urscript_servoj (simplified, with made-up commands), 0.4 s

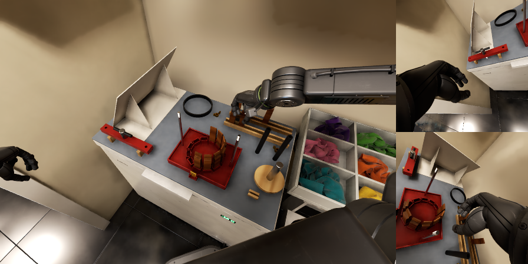R joints 125 73 -137 131 56 -50 60, 454 -260 302, -1 1 -100, 99 17 -1, 26, tips 13 20 105, 19 59 105, 5 59 105, -8 34 56, -18 32 50. L joints 108 91 -116 130 64 -53 37, 432 331 304, 0 0 -100, -98 17 0, 14, tips 12 -26 104, 20 -53 105, 6 -53 106, -9 -33 56, -18 -33 50. Torso joints 908. Base. Head -17 52. Camera 124 -21 721, 58 -17 -79, -29 -96 0
right: servoj([2.1785, 1.2767, -2.3919, 2.2822, 0.9787, -0.8734, 1.0485])
right: rq_move(171)
right: set_thumb([0.013, 0.020, 0.105])
right: set_index([0.019, 0.059, 0.105])
right: set_middle([0.005, 0.059, 0.105])
right: set_ring([-0.008, 0.034, 0.056])
right: set_little([-0.018, 0.032, 0.050])
left: servoj([1.8886, 1.5969, -2.0203, 2.2607, 1.1123, -0.9184, 0.6385])
left: rq_move(210)
left: set_thumb([0.012, -0.026, 0.104])
left: set_index([0.020, -0.053, 0.105])
left: set_middle([0.006, -0.053, 0.106])
left: set_ring([-0.009, -0.033, 0.056])
left: set_little([-0.018, -0.033, 0.050])
set_torso([0.908])
set_base([0.000, 0.000, 0.0000])
set_head([-0.2902, 0.9133])

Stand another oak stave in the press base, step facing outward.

right: servoj([2.1787, 1.2783, -2.3923, 2.2818, 0.9791, -0.8726, 1.0469])
right: set_middle([0.005, 0.058, 0.105])
right: set_little([-0.018, 0.033, 0.050])
left: servoj([1.8889, 1.5956, -2.0200, 2.2617, 1.1116, -0.9198, 0.6406])
left: rq_move(208)
left: set_thumb([0.012, -0.025, 0.105])
left: set_little([-0.017, -0.033, 0.050])
set_base([0.000, 0.005, -0.1176])
set_head([-0.2876, 0.9131])
